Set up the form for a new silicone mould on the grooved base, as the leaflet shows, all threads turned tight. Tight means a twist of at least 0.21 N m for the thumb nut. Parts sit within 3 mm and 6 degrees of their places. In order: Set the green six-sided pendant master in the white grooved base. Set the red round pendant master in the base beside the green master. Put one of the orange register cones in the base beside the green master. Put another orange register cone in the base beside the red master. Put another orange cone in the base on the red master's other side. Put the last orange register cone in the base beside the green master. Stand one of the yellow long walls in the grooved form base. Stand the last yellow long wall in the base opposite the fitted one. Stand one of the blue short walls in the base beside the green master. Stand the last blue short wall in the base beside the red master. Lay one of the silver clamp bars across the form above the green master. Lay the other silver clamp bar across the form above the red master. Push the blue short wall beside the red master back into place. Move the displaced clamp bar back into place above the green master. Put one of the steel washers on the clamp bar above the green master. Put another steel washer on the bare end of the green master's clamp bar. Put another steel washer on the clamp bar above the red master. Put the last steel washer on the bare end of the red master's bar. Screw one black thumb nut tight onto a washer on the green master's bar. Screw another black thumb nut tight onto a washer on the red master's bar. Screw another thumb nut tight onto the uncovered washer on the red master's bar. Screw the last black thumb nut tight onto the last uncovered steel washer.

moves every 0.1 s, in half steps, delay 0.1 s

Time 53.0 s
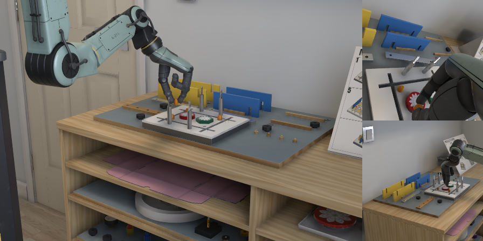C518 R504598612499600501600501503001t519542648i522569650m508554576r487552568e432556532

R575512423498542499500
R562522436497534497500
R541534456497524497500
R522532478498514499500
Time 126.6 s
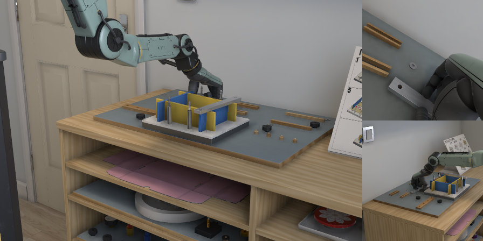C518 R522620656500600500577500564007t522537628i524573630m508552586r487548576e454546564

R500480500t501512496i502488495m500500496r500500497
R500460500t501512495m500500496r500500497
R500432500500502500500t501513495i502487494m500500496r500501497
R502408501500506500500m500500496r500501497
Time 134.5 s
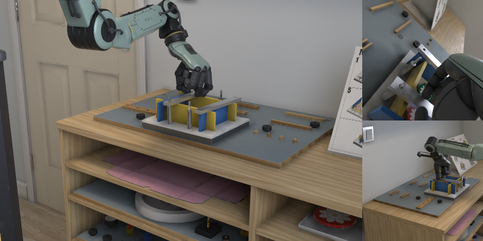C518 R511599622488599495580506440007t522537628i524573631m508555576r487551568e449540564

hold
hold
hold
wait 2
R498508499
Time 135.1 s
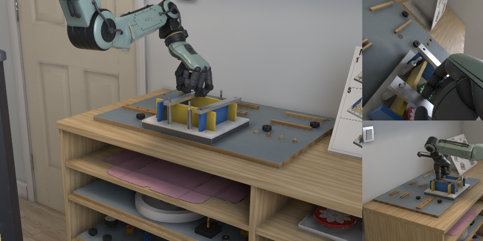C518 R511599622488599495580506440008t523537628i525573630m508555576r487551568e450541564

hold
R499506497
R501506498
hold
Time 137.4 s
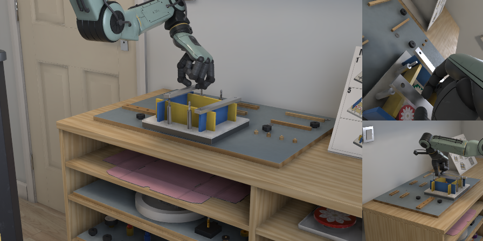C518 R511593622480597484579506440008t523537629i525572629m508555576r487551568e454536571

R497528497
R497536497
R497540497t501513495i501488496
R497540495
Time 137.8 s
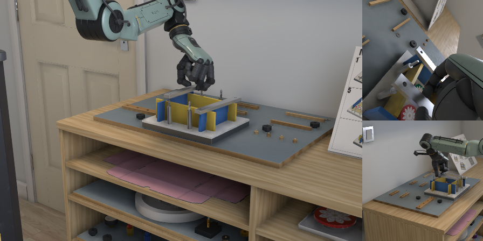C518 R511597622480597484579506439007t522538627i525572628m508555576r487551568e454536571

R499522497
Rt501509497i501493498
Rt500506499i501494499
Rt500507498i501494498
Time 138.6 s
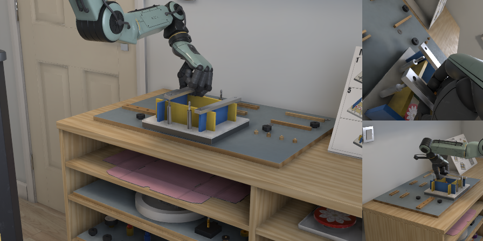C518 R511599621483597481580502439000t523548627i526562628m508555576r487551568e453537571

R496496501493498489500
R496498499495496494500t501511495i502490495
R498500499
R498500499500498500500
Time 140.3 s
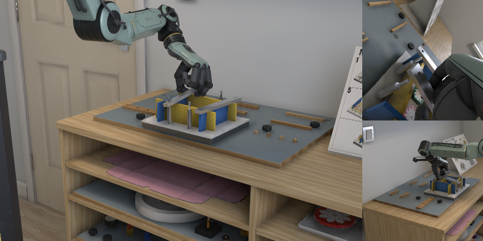C518 R511599621490596476581494442005t522540629i524574631m508552585r487549579e451537572

Rm500500503
Rm499501503
Ri500499500m499501503
R498496499505500504500i500498499
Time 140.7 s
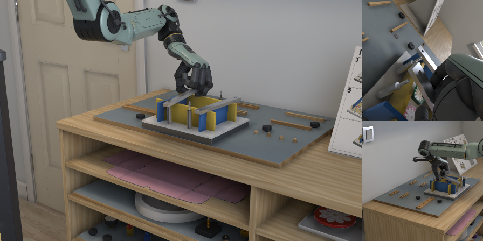C518 R511599621490596476581494442006t522539629i523576631m508552589r487549579e451537572

R497494501512500508500i500497499m500501503
R495494503513500511500
R492496504512500510500i501496498
R492498506511500506500i501496498
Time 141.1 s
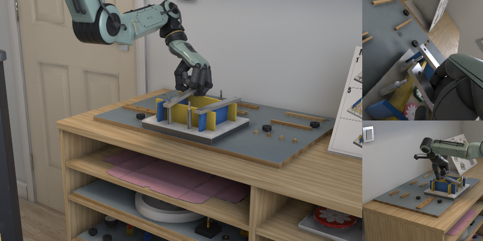C518 R509598622483597484581505442006t522539629i523575632m508552590r487549579e451538569

R492500504508500502500i501496498
R495500503i500496498
R496500501i500496498m500501501
hold
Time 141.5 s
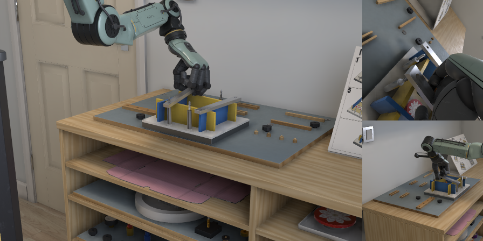C518 R508598623482598488581508443005t522539629i524574631m508552590r487549579e451539568

hold
R501500498503502499500i500497498
R501502496504502499500
R501504498506500502500
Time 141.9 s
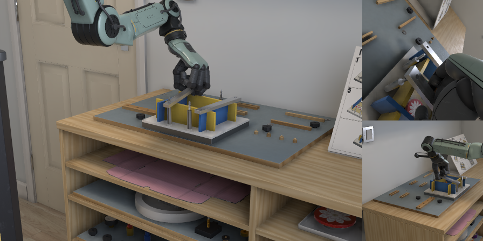C518 R508598623482598489581508442005t522539629i524573631m508553589r487549579e451539568

R499504497508500502500
R499506497510500503500m500500502
R499506497510500503500
R499506497513502506500i500497497
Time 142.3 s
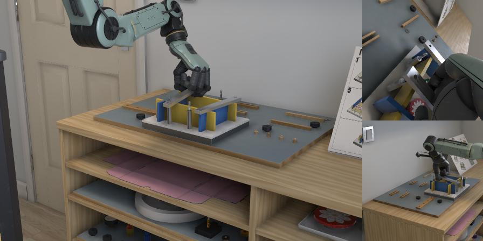C518 R508599624480598494581513443005t522539629i524573631m508553589r487549579e451540566

R499506497516502509500
R499508497519502512500
R499512497523502514500i500498497
R497516497522502515500
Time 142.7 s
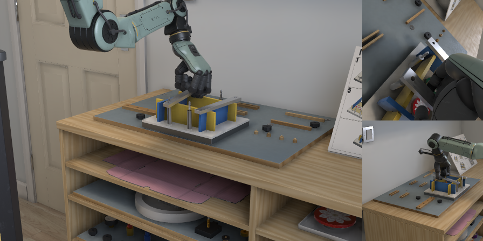C518 R508599624473596506579526445004t522539629i524572631m508552587r487549579e451541562

R497514497520502515500m500500505
R499508497514502509500
Rm499501506
R496502499
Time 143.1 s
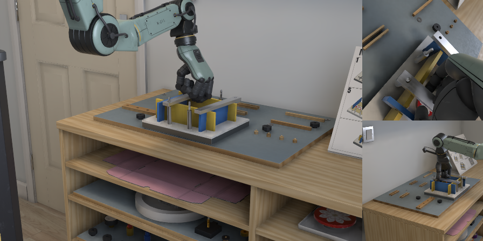C518 R508601624465592517576539448005t522539629i523575632m508551587r487549579e452542558

R496502499503502499500m499501507
Ri501495495m500501507
Rt500498500i501496495
R499502497t500495500i500500494m500502507
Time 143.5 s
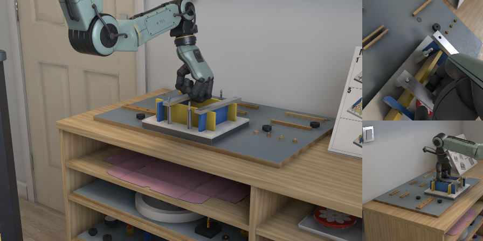C518 R508601624465592518576539448005t522539629i523576632m508551588r487549579e452542557

R502502494t500492500i500504494
R504502495t500493500i500504494
R504502493i500502495
R504502495t500498500
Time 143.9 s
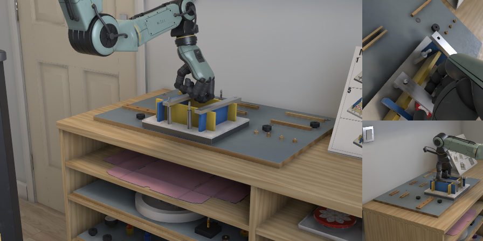C518 R509601623465592518576539448017t522531629i523581626m508552593r487549579e452543557

R503502497i499501502
R503500499i499501504
R503496497
R501488496499500497500m500501500
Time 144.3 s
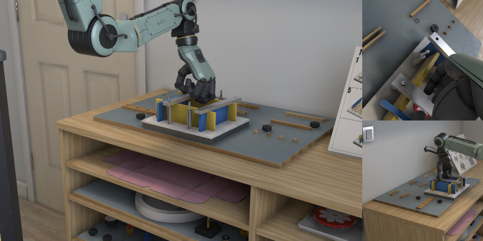C518 R509600622465592518576539448019t522530629i523583630m508553595r487549579e452543556

R499480497496500492500m500500498
R494472498492500487500
R489466496489500482500m500499497
R482468498487498475500m500499497
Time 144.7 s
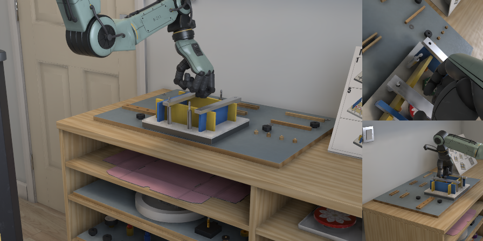C518 R509594621474596513579529446019t522530629i523583630m508553592r487549579e449543556

R480474498486498472500
R487486500491500482500
R496496501495500494500m500500499
hold
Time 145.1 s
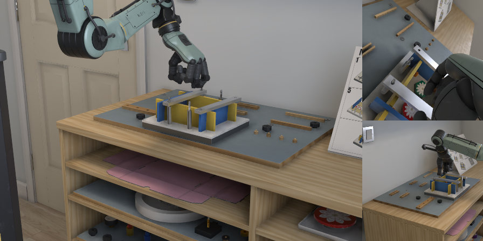C518 R506591621488599506582514445018t522530629i523583630m508552590r487549579e445544556

hold
R500494500495494490500t500498500i500502500
R498488499490486480500t500494500i499505500
R494486498488482473500t499491503i498508503
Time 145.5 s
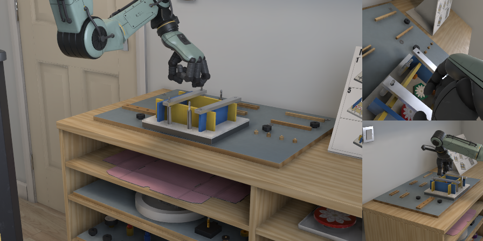C518 R507590621495600501586505449022t522528629i522585630m508552590r487549579e444544556

R494488498487480469500t496490509i498510509
R496490499488482471500t496490514i498509513
R499494497492488479500t499490515i499508514
R500498500496492486500
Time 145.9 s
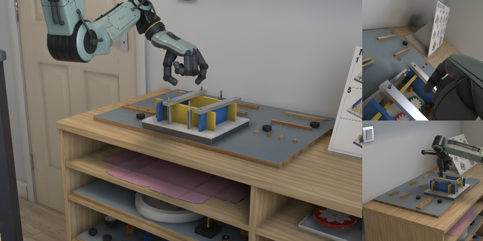C518 R507587620514599493590485460039t518517640i520596642m508552590r487549579e439546553

R500500500498496493500i499503504
R498502499499498497500t500498501
Rt500499500
Rt499500500
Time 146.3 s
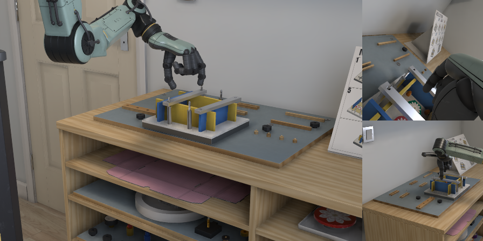C518 R507587620519598492591479463046t520511648i519600648m508552590r487549579e438546551

Rt500501500
hold
R503512499
R504524499
R504524499
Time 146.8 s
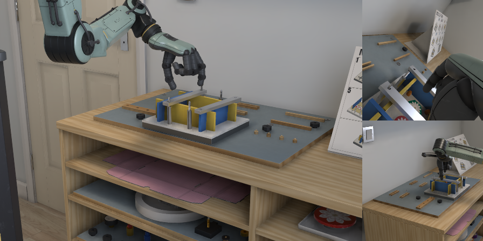C518 R507589620519598492591479463046t519512648i519600648m508552590r487549579e438546551

R503516499
R503510499
R503506499
R503502499
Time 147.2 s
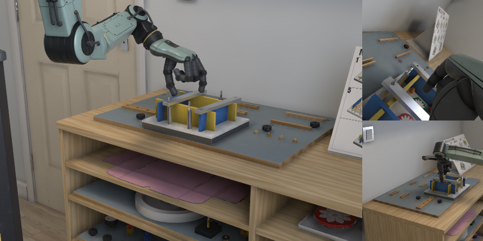C518 R508593620519598492591479463046t519512648i519600648m508552590r487549579e438546551

R503502499t498500500
R503502497
hold
hold
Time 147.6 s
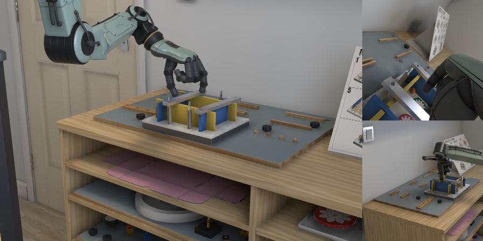C518 R508593619519598492591480463046t519511648i519600648m508552590r487549579e438546551

Rt498501500
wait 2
R497498501t497501499
R494496505
R491500508t500501499
R489506507t502500500
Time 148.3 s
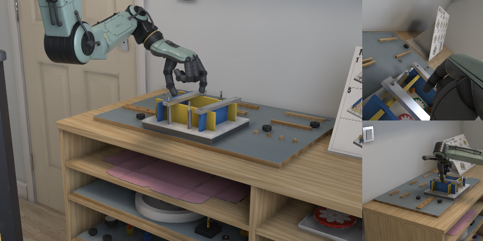C518 R508593620519598492591480463045t516512647i519601648m508552590r487549579e438546551

R494508505t503499501
R500506500
R503506497
R506504495
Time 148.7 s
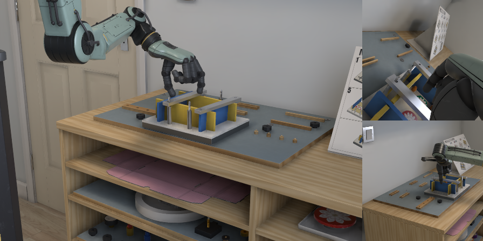C518 R507594621519598492591479463046t519511647i519601648m508552590r487549579e438546551

R505502497t499500500
R503504497t498501500
Rt498502500
hold
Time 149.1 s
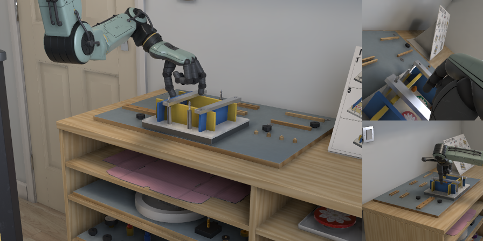C518 R507595620519598492591480463048t519509648i519601648m508552590r487549579e438546551

Rt498503500
Rt498504500
hold
R503502497t498505499
hold
R504500495
Rt498505500
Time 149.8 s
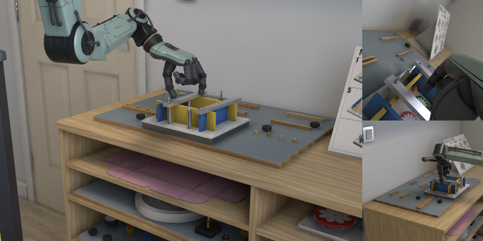C518 R508595620519598492591480463046t517512647i519601648m508552590r487549579e438546551

R503500497
hold
Rt498503500
hold
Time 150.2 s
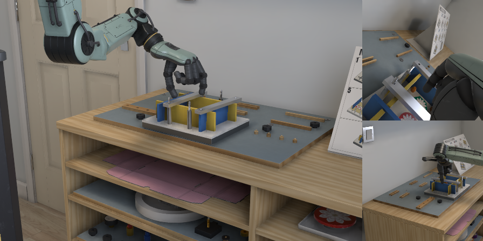C518 R508594620519598492591480463045t517512647i519601648m508552590r487549579e438546551

Rt501500501i500498497
R500496500t502499501i501495491
R498488499i502492486
R504472495500502500500t502499501i503491486
R517462486503508503500i502491491
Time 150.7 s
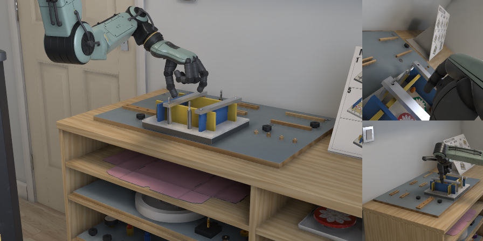C518 R508592619519598492591480463042t519511648i521593636m508552590r487549579e438547551

R544472459505520510500t501500500i501496499
R571490434508530515500t500508497i500498499m500500499r500500499
R582506427509534518500t500503496i500498499m501500500r500500501
R577516428510532516500t500504492i501495499m500500501
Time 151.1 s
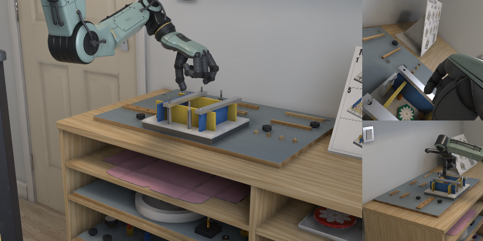C518 R519588609509599495584490447036t520515647i522586631m508552589r487549579e444546551

R557524445509524511500t501504487m500500501r500500501
R534528465506516506500t502508484
R516522484501508503500t502509489
R505512497t502510495
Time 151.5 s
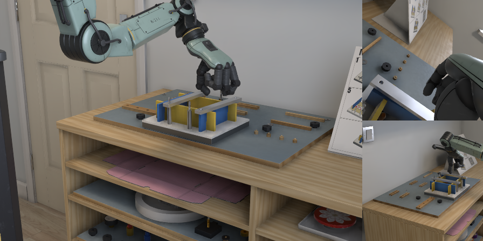C518 R529593598500600501574501433026t521522632i523582631m508552590r487549580e449545550

Rt499501502i500496498m500500499r500500499
R500502500t499504501i501492496m500500496r500500496
Rt500497499i500501500m500500499r500499500
Rt501501498m500500501r500500501
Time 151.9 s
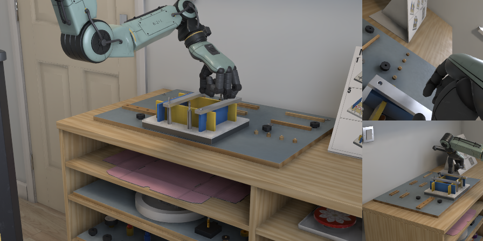C518 R530594598500600500574500433019t521527631i523578629m508552589r487549579e449545550

R498502499t501502498i499505502r500500502
R498514499t500504499
R500524500
R500524500t500501500
